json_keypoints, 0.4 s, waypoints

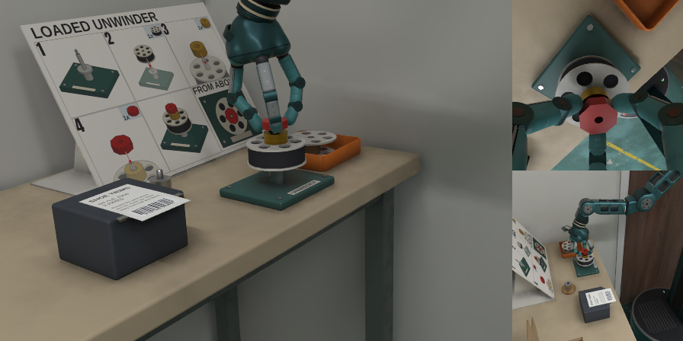R 601 -25 112, -18 -4 -98, -96 -21 19, 36, tips 0 -26 152, 23 13 152, -23 13 152. Base. Camera -7 746 346, 61 -73 -30, -78 -63 -5
{"arm": {"points": [622.7, -20.1, 229.5, 627.7, -19.3, 106.4, 574.1, -31.3, 116.9], "thumb": [0.0, -25.8, 151.7], "index": [22.7, 13.1, 152.2], "middle": [-23.2, 13.4, 152.0]}, "base": [0.0, 0.0, 0.000]}

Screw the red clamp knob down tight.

{"arm": {"points": [617.2, -9.2, 229.6, 624.7, -3.2, 105.3, 575.1, -46.8, 118.5], "thumb": [0.0, -33.4, 152.0], "index": [28.2, 16.4, 152.1], "middle": [-27.7, 15.7, 152.0]}}
